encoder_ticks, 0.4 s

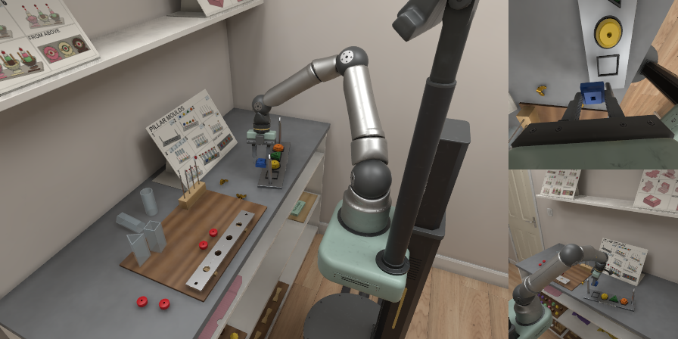R joints 67 44 58 106 -28 58 -103, 476 -159 920, -6 25 -97, -97 -25 0, 41. Torso joints 508. Camera -30 874 1671, 38 -73 -57, -90 -43 -5
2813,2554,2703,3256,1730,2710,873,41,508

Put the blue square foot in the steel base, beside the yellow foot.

2863,2565,2682,3296,1703,2680,827,1,508
